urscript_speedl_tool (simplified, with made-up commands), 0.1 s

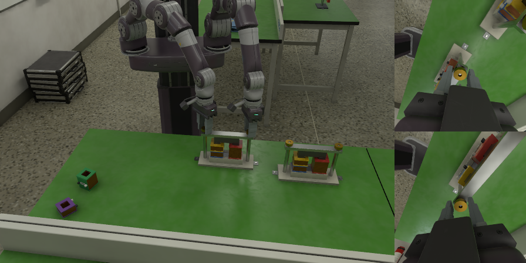R 15 783 1134, 0 100 0, 61 0 -79, 37. L 194 783 1108, 0 100 0, 21 0 -98, 37. Base. Camera 948, -1 58 82, 100 2 0

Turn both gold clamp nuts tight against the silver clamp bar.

right: speedl(in_tool([-0.002, 0.003, 0.000, -0.03, 0.01, -2.07]), a=5)
right: rq_move(154)
left: speedl(in_tool([0.000, 0.000, 0.000, -0.01, -0.02, -2.12]), a=5)
left: rq_move(154)
set_base([0.000, 0.000, 0.00])
